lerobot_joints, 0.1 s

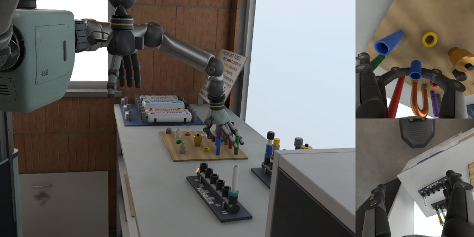R joints 141 25 -103 127 -68 43 104, 361 -65 360, 0 0 -100, 0 100 0, 126, tips 0 -75 145, 23 74 147, 0 74 147, -23 74 147. L joints 94 58 -118 73 -63 1 82, 579 522 42, 11 11 -99, -90 44 -5, 17, tips 0 20 128, 23 -95 136, 0 -15 130, -23 -94 136. Torso joints 800. Base. Camera 711 -1074 573, -18 95 -27, 98 20 4
{"right_j1.pos": 141.4, "right_j2.pos": 25.2, "right_j3.pos": -102.8, "right_j4.pos": 126.5, "right_j5.pos": -68.4, "right_j6.pos": 42.7, "right_j7.pos": 104.4, "right_grip.pos": 100, "right_thumb_x.pos": 0.0, "right_thumb_y.pos": -75.3, "right_thumb_z.pos": 145.1, "right_index_x.pos": 23.0, "right_index_y.pos": 73.6, "right_index_z.pos": 146.7, "right_middle_x.pos": 0.0, "right_middle_y.pos": 73.6, "right_middle_z.pos": 146.7, "right_ring_x.pos": -23.0, "right_ring_y.pos": 73.6, "right_ring_z.pos": 146.7, "left_j1.pos": 94.1, "left_j2.pos": 57.5, "left_j3.pos": -118.2, "left_j4.pos": 73.3, "left_j5.pos": -62.6, "left_j6.pos": 0.9, "left_j7.pos": 81.6, "left_grip.pos": 13, "left_thumb_x.pos": 0.0, "left_thumb_y.pos": 19.7, "left_thumb_z.pos": 128.1, "left_index_x.pos": 23.0, "left_index_y.pos": -94.9, "left_index_z.pos": 135.7, "left_middle_x.pos": 0.0, "left_middle_y.pos": -14.5, "left_middle_z.pos": 129.5, "left_ring_x.pos": -23.0, "left_ring_y.pos": -94.2, "left_ring_z.pos": 136.0, "t1.pos": 800.3, "forward.pos": 0.0, "left.pos": 0.0, "turn_left.pos": 0.0}

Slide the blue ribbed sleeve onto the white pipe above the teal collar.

{"right_j1.pos": 141.4, "right_j2.pos": 25.2, "right_j3.pos": -102.8, "right_j4.pos": 126.6, "right_j5.pos": -68.4, "right_j6.pos": 42.6, "right_j7.pos": 104.4, "right_grip.pos": 100, "right_thumb_x.pos": 0.0, "right_thumb_y.pos": -75.3, "right_thumb_z.pos": 145.1, "right_index_x.pos": 23.0, "right_index_y.pos": 73.6, "right_index_z.pos": 146.8, "right_middle_x.pos": 0.0, "right_middle_y.pos": 73.6, "right_middle_z.pos": 146.8, "right_ring_x.pos": -23.0, "right_ring_y.pos": 73.6, "right_ring_z.pos": 146.8, "left_j1.pos": 98.7, "left_j2.pos": 58.8, "left_j3.pos": -116.4, "left_j4.pos": 76.0, "left_j5.pos": -68.6, "left_j6.pos": 0.8, "left_j7.pos": 82.0, "left_grip.pos": 1, "left_thumb_x.pos": 0.0, "left_thumb_y.pos": 12.3, "left_thumb_z.pos": 125.2, "left_index_x.pos": 23.0, "left_index_y.pos": -88.8, "left_index_z.pos": 139.9, "left_middle_x.pos": 0.0, "left_middle_y.pos": -3.5, "left_middle_z.pos": 124.5, "left_ring_x.pos": -23.0, "left_ring_y.pos": -87.1, "left_ring_z.pos": 140.0, "t1.pos": 800.3, "forward.pos": 0.0, "left.pos": -0.1, "turn_left.pos": 0.0}
